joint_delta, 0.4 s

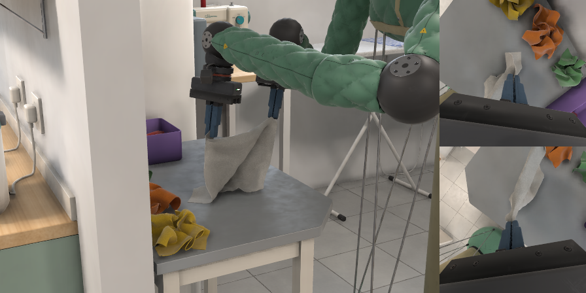R joints 2 23 -39 135 21 -93 -7, 475 -14 165, 29 35 -89, 85 -53 7, 2. L joints 47 35 -70 113 46 -97 112, 662 81 161, 15 6 -99, 69 -72 6, 2. Torso joints 891. Base. Camera 1019 1442 560, -25 -92 -30, -96 27 -2

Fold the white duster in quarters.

R492439526515454459609499 L542500488505507501389498 B500500500
